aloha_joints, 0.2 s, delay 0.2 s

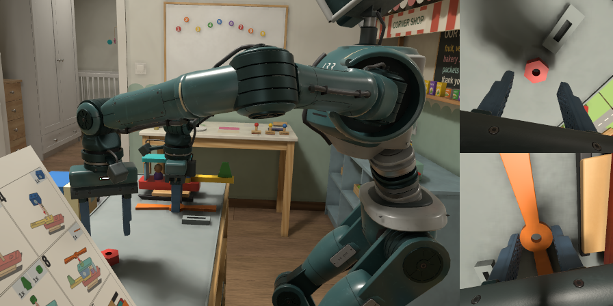R joints 85 -5 -101 67 -92 78 65, 466 93 23, 2 0 -100, 15 -99 1, 39. L joints 102 53 -116 78 -79 76 -41, 524 368 73, -1 -1 -100, 89 45 -1, 57. Torso joints 327. Base. Camera 229 1005 391, 11 -96 -24, -99 -13 3
[1.772, 0.918, -2.025, 1.367, -1.375, 1.318, -0.712, 0.52, 1.482, -0.091, -1.760, 1.169, -1.605, 1.367, 1.126, 0.36, 0.327, 0.000, 0.000, 0.000]

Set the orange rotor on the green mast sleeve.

[1.773, 0.918, -2.025, 1.367, -1.375, 1.318, -0.712, 0.52, 1.520, -0.083, -1.736, 1.191, -1.582, 1.401, 1.133, 0.00, 0.327, 0.000, 0.000, 0.000]
